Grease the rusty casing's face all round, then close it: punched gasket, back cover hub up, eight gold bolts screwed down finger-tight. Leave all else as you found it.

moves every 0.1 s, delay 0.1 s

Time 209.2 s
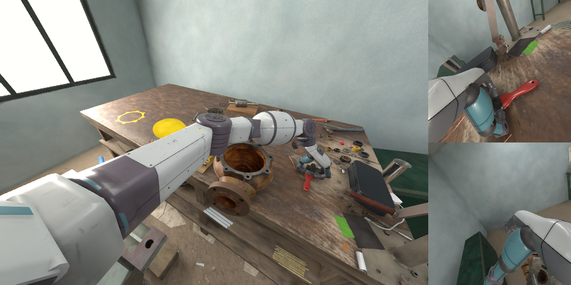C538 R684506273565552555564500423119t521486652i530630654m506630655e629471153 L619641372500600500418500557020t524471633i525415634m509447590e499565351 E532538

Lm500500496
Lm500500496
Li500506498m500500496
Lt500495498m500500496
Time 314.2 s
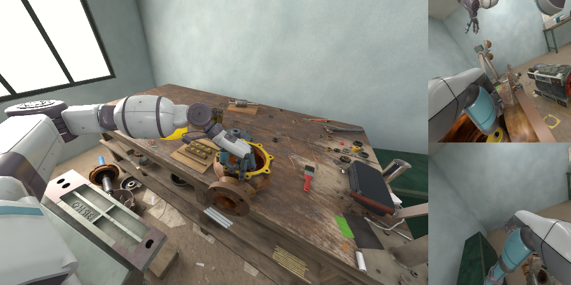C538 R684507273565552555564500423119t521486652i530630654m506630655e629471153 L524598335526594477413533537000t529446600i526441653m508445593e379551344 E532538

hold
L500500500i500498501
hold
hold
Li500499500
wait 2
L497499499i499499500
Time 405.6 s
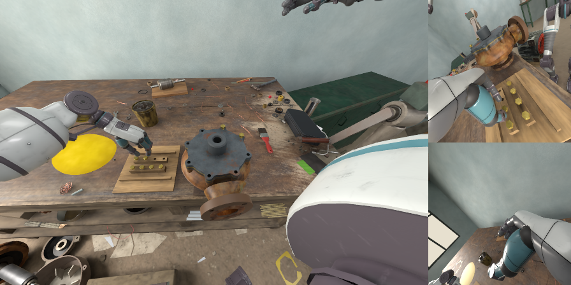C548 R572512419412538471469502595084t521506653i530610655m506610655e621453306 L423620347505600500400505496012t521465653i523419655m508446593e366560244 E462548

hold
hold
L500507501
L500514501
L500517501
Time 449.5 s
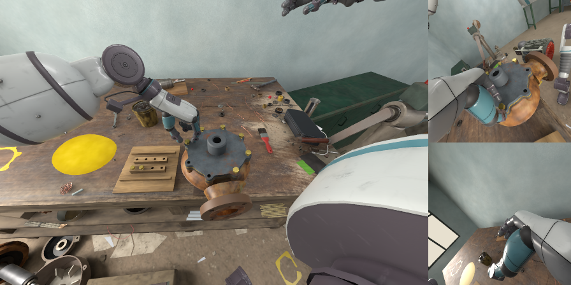C548 R572512419412538471469502595084t521506653i530610655m506610655e621454306 L476586338503600501400503496012t522465654i523419655m509447590e373541260 E462548

L493484500m499499502e497489497
L485491499e494495492
L470502499e489505484
L458511498499500499500m500500501e484511476
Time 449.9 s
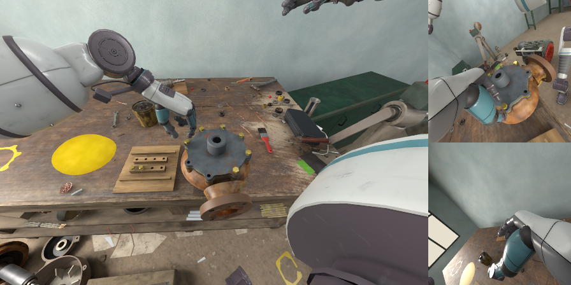C548 R572512419412538471469502595084t521506653i530610655m506610655e621453306 L470581338503600501400503496012t522465654i523419655m508446592e371538256 E462548

L450517498e482514472
L449517497e484513473
L449517498e486512475
L449517498500500500500e488509477
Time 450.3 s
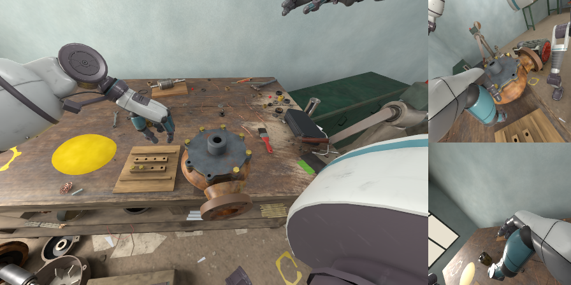C548 R572512419412538471469502595084t521506653i530610655m506610655e621453306 L450588337504600500400504496012t522465654i523419655m508446593e365544245 E462548

L450520498e489511477
L452521498499500500500e491512479
L459524498e494512484
L467527499e496512488
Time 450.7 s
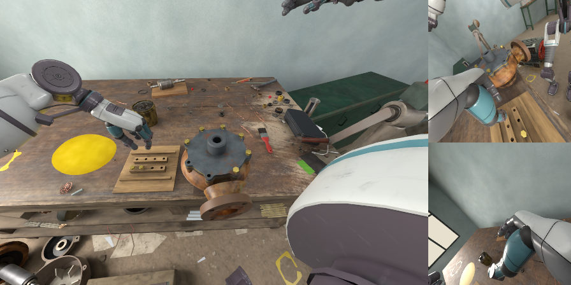C548 R572512419412538471469502595084t521506653i530610655m506610655e621453306 L430597335505600500400505496012t522465654i523419655m508446593e361549237 E462548

L476530499500500500500e498513492
L484534499e499515494
L492535500e501515497
L498536500e503516500
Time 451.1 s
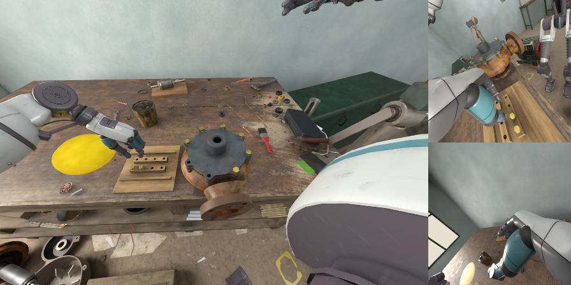C548 R572512419412538471469502595084t521506653i530610655m506610655e621453306 L423610335505600500400505496012t522465654i523419655m508446593e360555234 E462548

L500532500e503514500
L501525500
L501513500
L500504500
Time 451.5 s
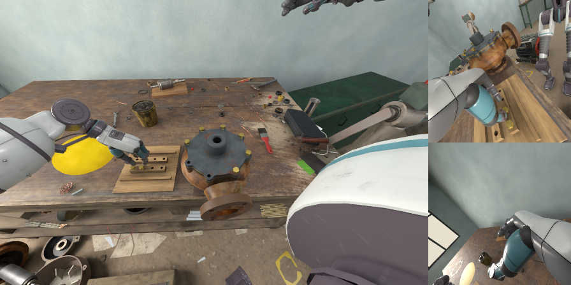C548 R572512419412538471469502595084t521506653i530610655m506610655e621454306 L423621335505600500400505496012t522465654i523419655m508446593e361560234 E462548

L500500500
L500500500
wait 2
L500506500
L500512500
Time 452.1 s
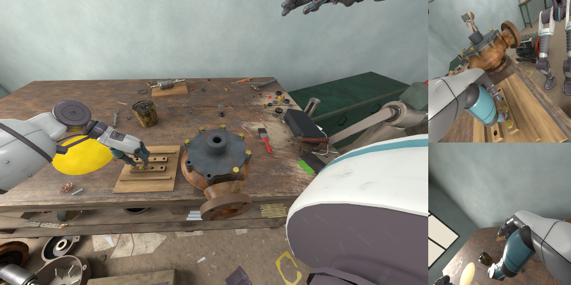C548 R572512419412538471469502595084t521506653i530610655m506610655e621453306 L423621335505600500400505496012t522465654i523419655m508446593e361560234 E462548

L501516500
L500513501
L500508500
hold
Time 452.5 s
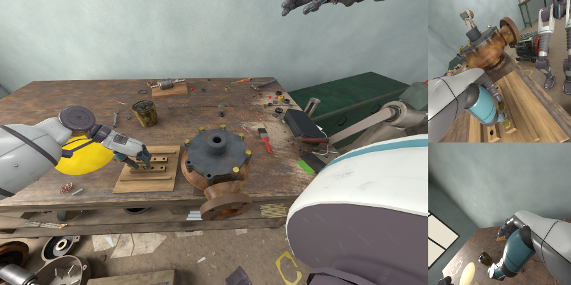C548 R572512419412538471469502595084t521506653i530610655m506610655e621453306 L423626335505600500400505496011t522463653i523419655m508446593e362563234 E462548

Lt499502500
hold
hold
Lt500497500i500503500
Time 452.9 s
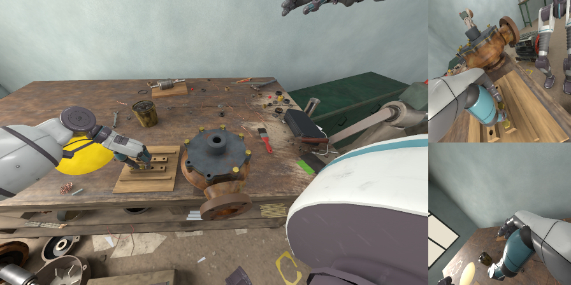C548 R572512419412538471469502595084t521506653i530610655m506610655e621454306 L423626335505600500400505496011t521464653i523419655m508446593e362563234 E462548

L499502500t500496500i501505500
Lt500496500
Lt500495500i501505500
Lt500495500i500505500
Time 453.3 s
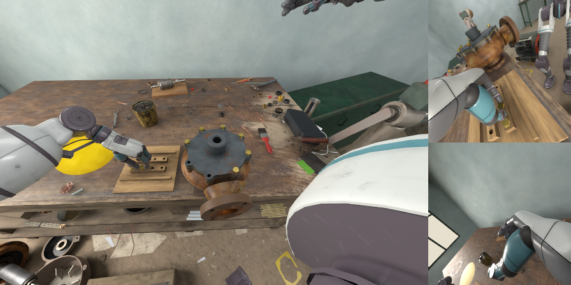C548 R572512419412538471469502595084t521506653i530610655m506610655e621454306 L423626335504600500400504496006t522461653i524424655m508446593e362563234 E462548

Lt500495500
Lt500497499i500502499
Lt500493498i501506498m500500498
Lt501488496i502511496m500501496
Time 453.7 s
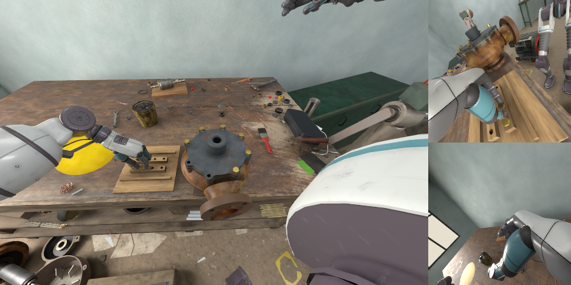C548 R572512419412538471469502595084t521506653i530610655m506610655e621454306 L423626335504600500400504496004t521460654i524426655m508446593e362563234 E462548

Lt501486496i502512496
L500500500t501486496m500500496
L500496500m500500496
L500488500m500500496e498492501
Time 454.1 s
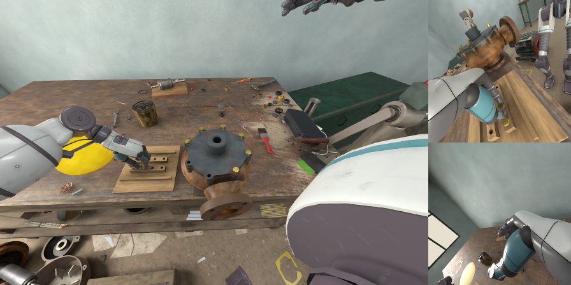C548 R572512419412538471469502595084t521506653i530610655m506610655e621454306 L423626335505600500400505496002t521459653i524427654m508446588e362563234 E462548

L500479500t502487496m500500496e497487501
L500473500e497485501
L501472499m500500496
L505468498
